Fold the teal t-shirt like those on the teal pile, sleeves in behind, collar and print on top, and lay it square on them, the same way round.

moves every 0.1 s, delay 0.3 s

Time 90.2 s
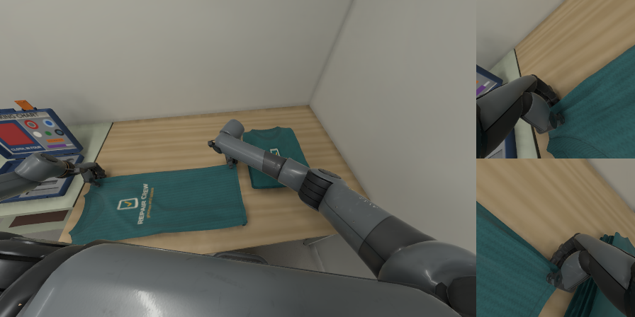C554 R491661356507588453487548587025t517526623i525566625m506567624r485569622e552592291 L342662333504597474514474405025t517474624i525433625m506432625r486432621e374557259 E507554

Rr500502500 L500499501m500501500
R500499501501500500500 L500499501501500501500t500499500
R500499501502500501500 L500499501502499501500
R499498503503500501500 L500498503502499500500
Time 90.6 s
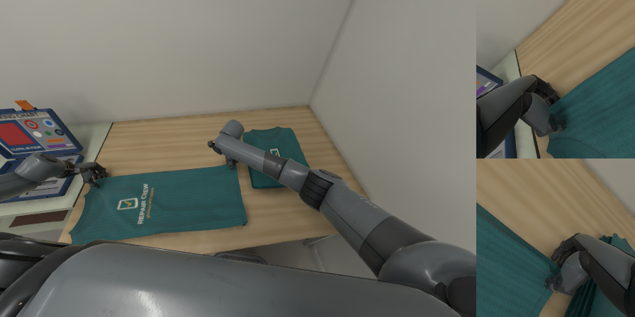C554 R491661356507589455487546588038t517520623i526574624m506573624r485573621e552592291 L343661333504597475514475404037t517480624i526427625m506426625r485427621e374557259 E507554

R499498506503500501500 L500498505502500500500
R499498509503500500500 L499499508503500500500
R499498510503500500500 L498499509503500500500
R498498509503499501500 L499498509502500501500
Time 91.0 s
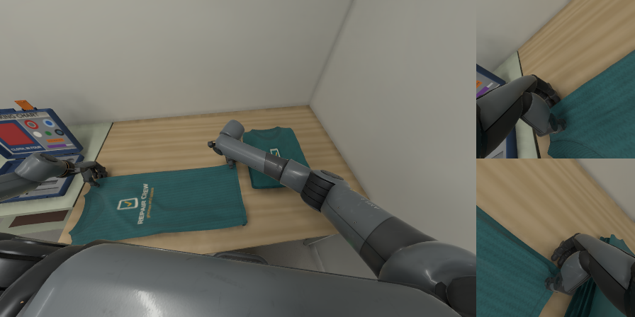C554 R490660357507590458486543589037t517520623i526574624m506573624r485573621e553593291 L342661334504597478515477404036t517480624i526427625m506427624r485427621e374557259 E507554

R499497509503500501500 L499497508502500501500
R499495507504500501500 L500495507503500500500
R499493505506500501500 L500493505504500500500
R500490503506500501500 L499490503504500501500
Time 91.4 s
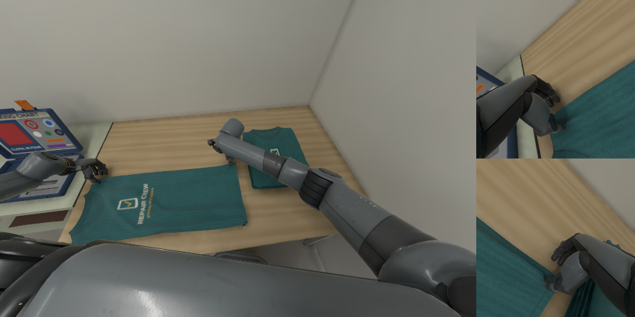C554 R490660362506592462486539591037t517520623i526574624m506573624r485573621e552592291 L342660338503598481515481403036t517480624i526427625m506427624r485427621e374558259 E507554

R500487502506500501500 L499486503504500501500
R500484501507500501500 L500484502504500501500
R501483500507500501500 L500483501504500501500
R501482498507500501500 L501482499504500500500
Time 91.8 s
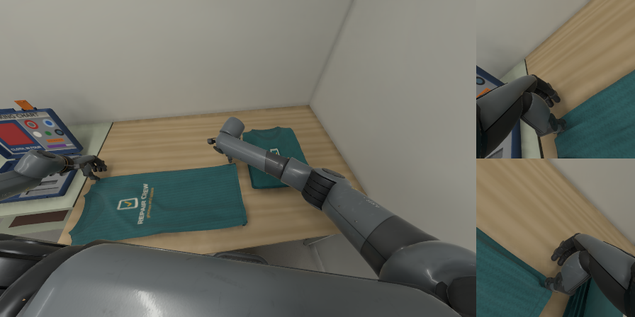C554 R490656364505595469485531594037t517520623i526574624m506573624r485573621e554592291 L341657341502599487515486402036t517480624i526427625m506427624r485427621e374557258 E507554

R501481496507500501500e516501498 L501481496504500500500
R502479493507500501500e517501498 L503480494504500500500
R502478491507500501500e517502496 L504479492504500501500
R502478489507500501500 L505479491504500501500
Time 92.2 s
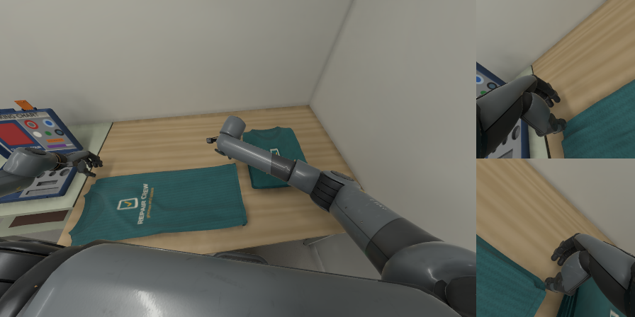C554 R490649364504598480485520597037t517520623i526574624m506573624r485573621e560593290 L341649341502600493515493401036t517480624i526427625m506427624r485427621e373552255 E507554

R503478489506500501500 L506480491503500500500
R503483492504500501500 L504485493502500500500
R501493496 L502493496
L500498499
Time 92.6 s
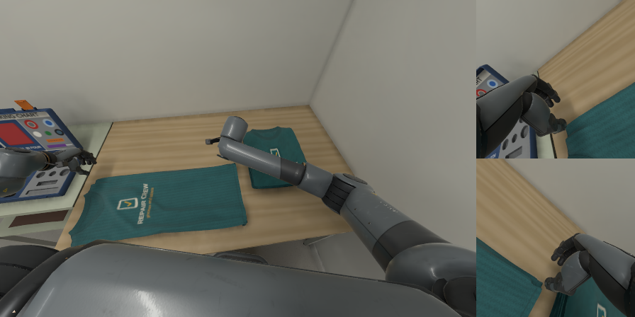C554 R490639361502600491485509598037t517520623i526574624m506573624r485573621e567594289 L343640338501600499515499401036t517480624i526427625m506427624r485427621e372542249 E507554

L499500501
hold
hold
hold
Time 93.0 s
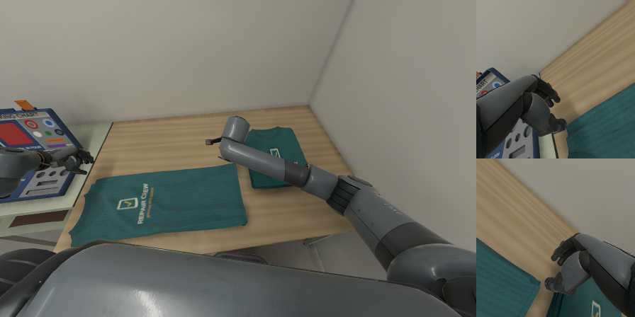C554 R491636359501600493485507599037t517520623i526574624m506573624r485573621e570594288 L344637337501600500515500401036t517480624i526427625m506427624r485427621e373539246 E507554

L501499502501500500500
L503499505502501500500
L506499508504502500500
L509499511505502501500
